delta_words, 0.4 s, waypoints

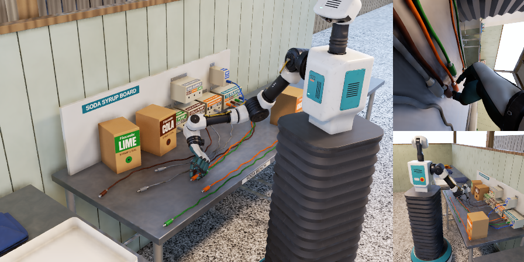R 5 1038 1654, -37 74 -56, 81 -3 -58, 12, tips 15 28 124, 15 65 125, 7 44 74, -10 40 66, -21 39 59. Base. Camera 1053, 0 44 90, 100 -1 0

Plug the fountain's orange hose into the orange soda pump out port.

R right 6 down 2 away 8 tipaway 0 close 1t500501500i500500500m500500500r500500500l500500500 B501500500
